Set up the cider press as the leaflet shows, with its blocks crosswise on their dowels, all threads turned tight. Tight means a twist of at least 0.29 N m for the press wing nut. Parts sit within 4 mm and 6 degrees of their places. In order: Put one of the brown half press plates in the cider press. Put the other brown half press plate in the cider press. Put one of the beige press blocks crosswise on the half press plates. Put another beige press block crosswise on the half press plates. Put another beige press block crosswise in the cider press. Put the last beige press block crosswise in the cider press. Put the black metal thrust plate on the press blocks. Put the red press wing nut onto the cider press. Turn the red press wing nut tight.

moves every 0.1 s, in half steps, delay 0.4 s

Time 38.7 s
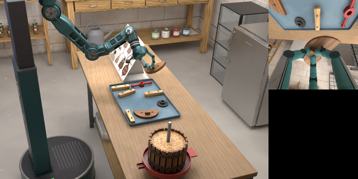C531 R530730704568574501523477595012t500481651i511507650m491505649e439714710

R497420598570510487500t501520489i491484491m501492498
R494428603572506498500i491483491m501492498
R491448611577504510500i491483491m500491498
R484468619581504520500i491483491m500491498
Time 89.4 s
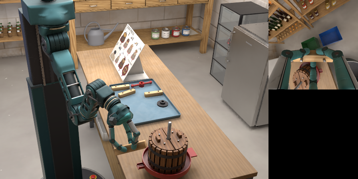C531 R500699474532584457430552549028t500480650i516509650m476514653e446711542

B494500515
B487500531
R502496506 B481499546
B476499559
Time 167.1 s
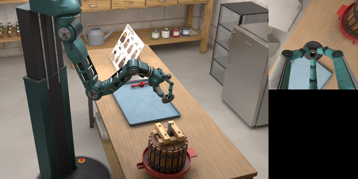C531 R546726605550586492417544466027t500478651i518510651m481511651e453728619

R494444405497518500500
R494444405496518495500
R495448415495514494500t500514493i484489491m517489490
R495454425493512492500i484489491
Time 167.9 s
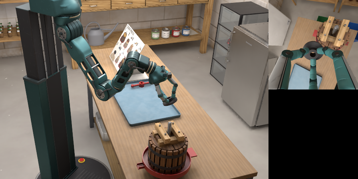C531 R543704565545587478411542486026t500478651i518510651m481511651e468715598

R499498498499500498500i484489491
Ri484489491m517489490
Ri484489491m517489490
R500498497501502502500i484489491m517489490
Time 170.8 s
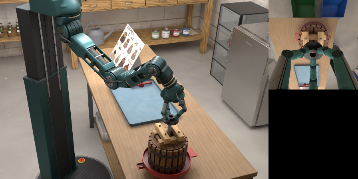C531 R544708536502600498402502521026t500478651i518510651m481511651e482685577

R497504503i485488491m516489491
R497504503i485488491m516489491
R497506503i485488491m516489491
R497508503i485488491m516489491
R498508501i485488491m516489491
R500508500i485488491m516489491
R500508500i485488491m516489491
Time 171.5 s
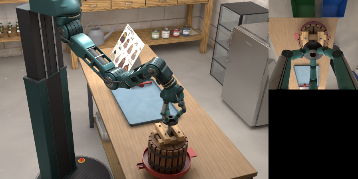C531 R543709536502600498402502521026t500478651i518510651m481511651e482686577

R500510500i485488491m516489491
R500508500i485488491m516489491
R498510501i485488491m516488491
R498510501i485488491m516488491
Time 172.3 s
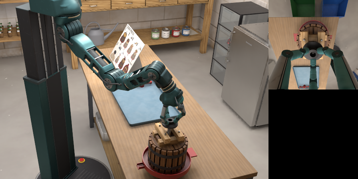C531 R543713536502600498402502521026t500478651i518510651m481511651e481689578

R498510501i485488491m516488491
R498510501i485488491m516488491
R498510501i485488491m516488491
R500508500i485488491m516488491
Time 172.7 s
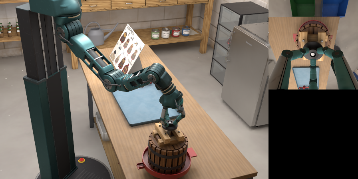C531 R543716536502600498402502521026t500478651i518510651m481511651e480690578

R500508500i485488491m516488491
R500508500i485488491m516488491
R498510501i485488491m516488491
R498508501i485488491m516488491
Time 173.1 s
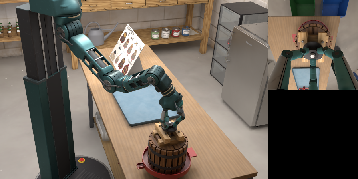C531 R543718536502600498402502521026t500478651i518510651m481511651e480691579

R500504500i485488491m516488491
Ri485488491m516488491
Ri485488491m516488491
Ri485488491m516488491
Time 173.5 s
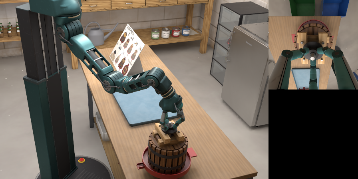C531 R543721536502600498402502521026t500478651i518510651m481511651e479692579

R500500500i485488491m516488491
Ri486488491m516488491
Ri486488491m515488491
Ri486488491m516488491
R500498500i486488491m516488491
Ri486488492m515488492
Ri486487492m515488492
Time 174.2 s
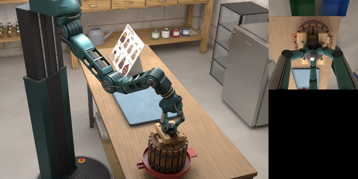C531 R543721536502600498402502521026t500478651i518510651m481511651e479692579

Ri486487491m515488491
Rt500514493i486488492m515489492
R500500500t500507497i493494497m507494497
Rt500499500i500500501m500500501
Ri501500500m499500500
Rt500499500i501501500m499501500
Rt500499499i502501499m498501499
Rt500497500i503502500m497502500
Rt500492500i507504500m492505500
Rt500493501i507504501m491505501
Rt500495501m491505501
Rm493504501
Ri502501500
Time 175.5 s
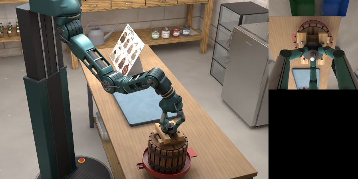C531 R543721536502600498402502521035t500474651i522513652m478513652e479692579

hold
hold
Rm500500501
R500492500m503498500
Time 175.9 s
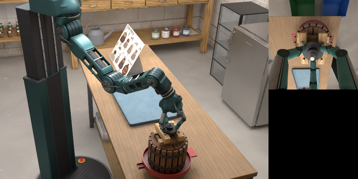C531 R543721536502600498402502521050t500467652i528516652m470518652e479692579

R500478500
R500456506500498500500
R497436515500496500500m502499500
R494442551496488495500
R486468594491478487500
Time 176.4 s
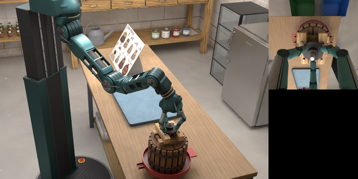C531 R543720536502600498402502521052t500467652i529517652m468518653e479692579

R482496619483470478500
R480508618477468467500
R479512616474468461500
R477514620476466460500
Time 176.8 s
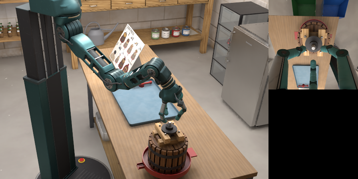C531 R543709540504600497402504517050t500467652i529517652m471517653e481690580

R478514627480464465500
R480512629487462479500
R481512630493460495500
R484512631495458504500
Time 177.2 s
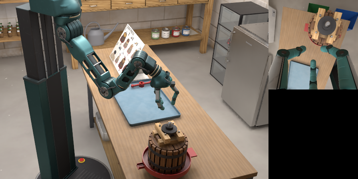C531 R539709565528595484404527493049t500467652i529517652m471517653e472711595

R484512628495456507500
R483512626494454505500
R481512628495454504500
R482512629495454504500
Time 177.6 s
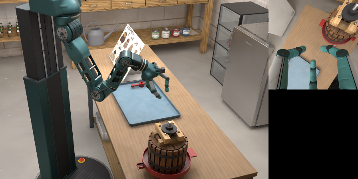C531 R536711592547587484415540464049t500467652i529517652m471517653e460723610

R482510629496452501500
R484510628494452500500
R483510626494452500500
R483510626496452498500
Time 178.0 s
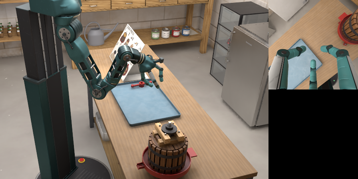C531 R532714619548588495430534437049t500467652i529517652m471517653e459725618

R483510626496454498500
R483510626496454498500
R484510628496454498500
R484510628496456498500
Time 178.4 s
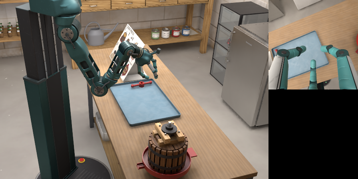C531 R528716647547588507456530415049t500467652i529517652m471517653e458726627

R484510628493458504500
R485508627485458516500
R487508628478458524500
R488508630475460527500
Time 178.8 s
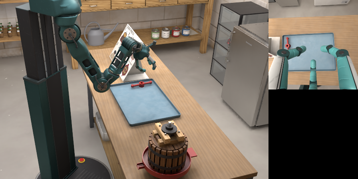C531 R525718674543588519487527404049t500467652i529517652m471517653e459725636

R487512628477464522500
R484522622485466513500
R486544602494472505500
R492582558500484500500
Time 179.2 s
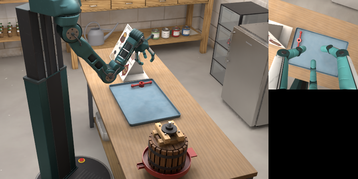C531 R521720701528594520515516403049t500467652i529517652m471517653e468717651

R499614520502494499500
R502630499
R502626496
R502610496
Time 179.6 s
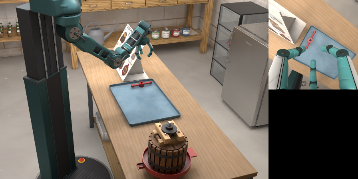C531 R518726727513598513538507408049t500467652i529517652m471517653e473704667

R502588499
R502564499
R500544497
R500526497
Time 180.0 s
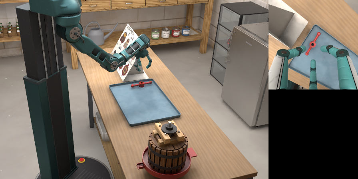C531 R517751730513598513541507409049t500467652i529517652m471517653e468710664

R502516499
hold
R500502500
R500500500
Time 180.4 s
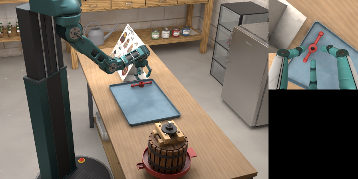C531 R517766730513598513540507409049t500467652i529517652m471517653e467712663

hold
hold
R499518498
R499536498
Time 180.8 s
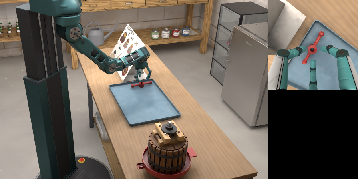C531 R517768729513598514540507409049t500467652i529517652m471517653e467712663

R499542498501500502500
R500536500
R500528500
R500520500
R500514500
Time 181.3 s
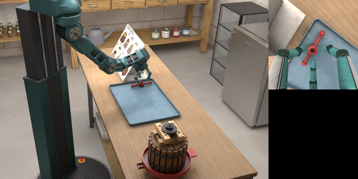C531 R517772729513598513540507409049t500467652i529517652m471517653e466712663

hold
R500502500
hold
hold
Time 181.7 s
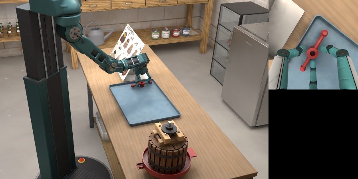C531 R517778729513598514540508409049t500467652i529517652m471517653e467711663

hold
Rt500505500i496497500m505497500
Rt500511500i491495500m510494500
Rt500512500i490494500m511494500
Rt500501499i499499499m502499499
Rt500505496i494496496m508495495
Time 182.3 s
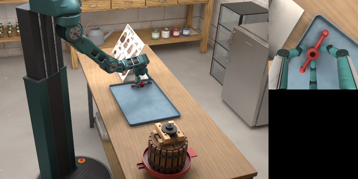C531 R517779729513598514540508409049t500467652i529517652m472516653e468711663

Rt500513493i485492492m517490490
Rt500518492i480488489m521488488
Rt500514494i484491492m516491492
Rt500511495i488493494m511493494
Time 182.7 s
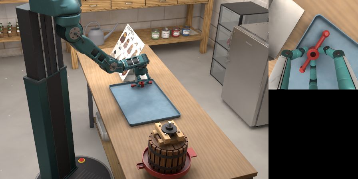C531 R517779729513598514540508409034t500474653i522513652m478513653e468711663

hold
hold
Rt500511496
hold
hold
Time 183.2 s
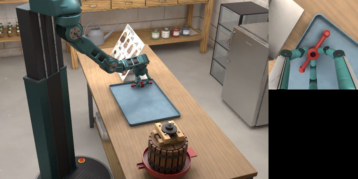C531 R517780729513598514540508409030t500475651i520512651m481511651e468711663

R500488500
R499472498i489492494m511493495
R499450498i489492494
R499426498i489492494
R500402500t500513495i487490493m513491493
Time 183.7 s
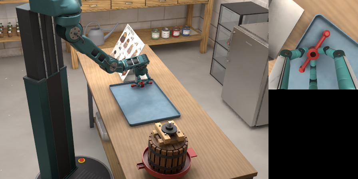C531 R517779729512598514540508409030t500475651i520512651m481511651e468711663

R500382500t500515494i484489491m516490491
R500368500t500517492i482487489m518489489
R501364502i482487489
R500366497500502500500i482487489m517489490
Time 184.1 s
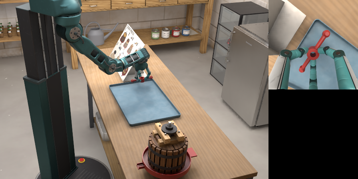C531 R517767729513598514540508409030t500475651i520512651m481511651e466713662

R502366490t500516493i482487489m517489491
R508388461503510497500i482487489m517489491
R516428417508522493500i482487489m517489491
R521462381515532487500i482486489m517489490
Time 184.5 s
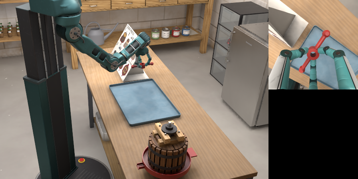C531 R517740729513598514540508409029t500476651i520512651m481511651e469709665

R524478368524536479500i482486489m517489490
R524482366526536475500i482486489m517489490
R524484368521538479500i482486489m517489490
R523486371515540484500i482486489m517489490
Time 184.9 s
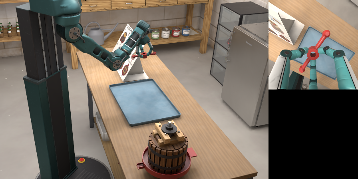C531 R520720718519597517530511405029t500476651i520512651m481511651e473707663

R525486373509542492500i482486489m516489490
R527484373506542500500i482486489m516489491
R528482370504542505500i483486489m516489491
R529482369503544503500i483485489m516489491
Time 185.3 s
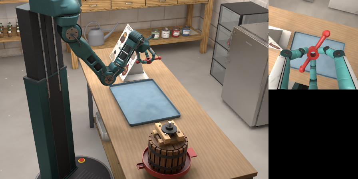C531 R525716689539588525506525403029t500476651i520512651m481511651e466720645

R528482370504544502500i483485489m516489491
R528482370504544502500i483485489m516489491
R528482370503546500500i483485489m516489491
R529482372504546499500i483485489m516489491
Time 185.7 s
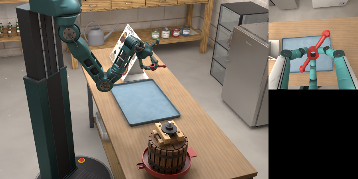C531 R530713662546587516477529407029t500476651i520512651m481511651e464723633

R527482373504544499500i483485489m516489491
R526482371503542497500i483485489m516489491
R526484371505542496500i483484489m516489491
R526482371505540496500i483484489m516489491
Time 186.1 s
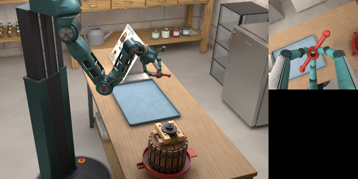C531 R536710634548587504448532420029t500476651i520512651m481511651e466722623

R526482371503538495500i483484488m516489491
R526482371503538495500i483484488m516489491
R526482371503538495500i483484488m516489491
R527482373503536495500i483484488m515489491
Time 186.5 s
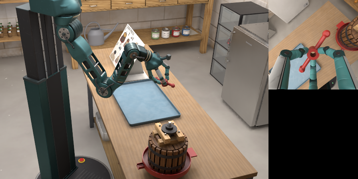C531 R542706607549587492427536441029t500476651i520512651m481511651e468720613

R527482373502534493500i483484488m515489491
R524482384501528492500i483484488m515489491
R518486405499522493500i483484488m515489491
R513488430499516493500i483484488m515489491
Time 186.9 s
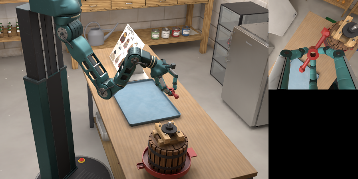C531 R547703579548586482415540464029t500476651i520511650m481511651e470715602

R510492454499512496500i483484488m515489491
R506494473499508496500i483484488m515489491
Rt501517492i483484488m515489491
R500498500i483483488m515489492
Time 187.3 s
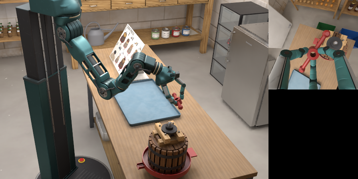C531 R552700556547584474412544482029t500476651i520511650m481511651e473709593

Ri483483488m515489492
Ri483483488m514489492
Ri483483488m515489492
Ri483483488m515489492
